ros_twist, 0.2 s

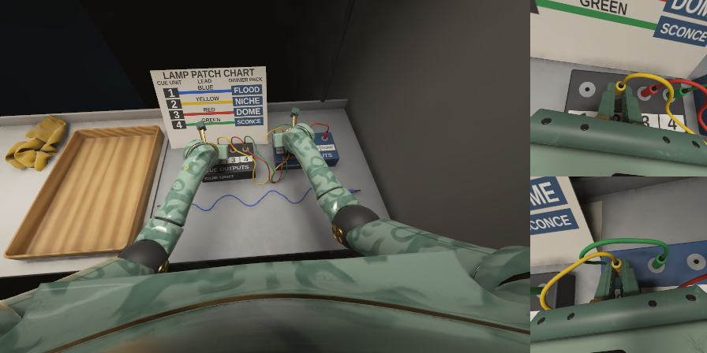R 621 -115 87, 68 9 -73, 12 -99 -1, 12. L 587 135 86, 70 -8 -71, -10 -99 1, 12. Base. Head -4 59. Camera 95 -5 677, 51 -4 -86, -7 -100 0

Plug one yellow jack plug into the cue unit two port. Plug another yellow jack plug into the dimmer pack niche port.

right_twist: {linear: {x: 0.000, y: 0.000, z: -0.018}, angular: {x: 0.00, y: 0.00, z: 0.00}}
right_gripper: {position: 0.000}
left_twist: {linear: {x: 0.001, y: 0.000, z: -0.023}, angular: {x: 0.00, y: 0.00, z: 0.00}}
left_gripper: {position: 0.000}
cmd_vel: {linear: {x: 0.000, y: 0.000}, angular: {z: 0.00}}
head: {pan: 0.00, tilt: 0.00}
